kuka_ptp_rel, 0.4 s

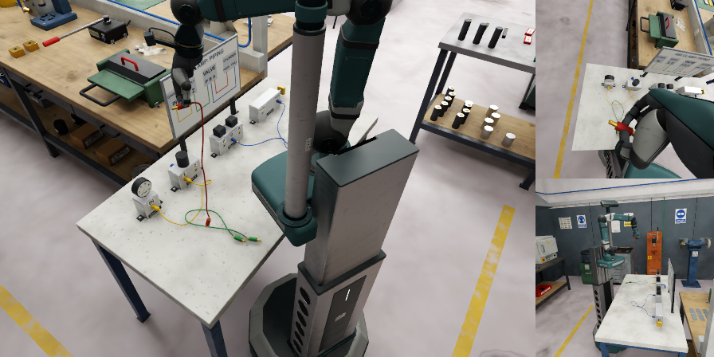R joints -60 -13 111 72 72, 210 328 569, -52 25 -82, 83 -9 -55, 1, tips 14 35 106, 19 57 109, 6 45 62. Torso joints 840. Base. Camera -534 521 1105, 60 -34 -72, -50 -87 0

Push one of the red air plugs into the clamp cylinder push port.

PTP_REL {A1 16.03, A2 0.68, A3 -0.47, A4 5.94, A5 -6.35}
GRIP(0.0)
